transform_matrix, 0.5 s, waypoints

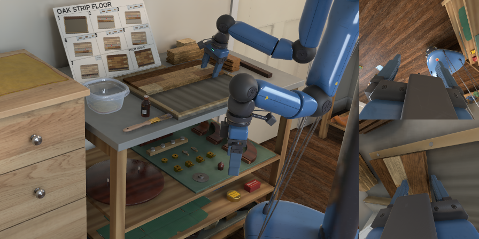R 453 -348 843, 19 -20 -96, -68 68 -28, 61. L 381 457 888, 0 0 -100, 0 -100 0, 94. Base. Camera 500 1690 1626, 3 -89 -45, -100 -7 7
right matrix: -0.705 -0.682 0.195 0.453 -0.710 0.677 -0.196 -0.348 0.002 -0.276 -0.961 0.843; gripper: 0.061
left matrix: 1.000 0.000 0.001 0.381 0.000 -1.000 0.001 0.457 0.001 -0.001 -1.000 0.888; gripper: 0.094
base: 0.000 0.000 0.000

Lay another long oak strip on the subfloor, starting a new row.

right matrix: -0.704 -0.695 0.147 0.478 -0.710 0.689 -0.147 -0.398 0.001 -0.208 -0.978 0.881; gripper: 0.074
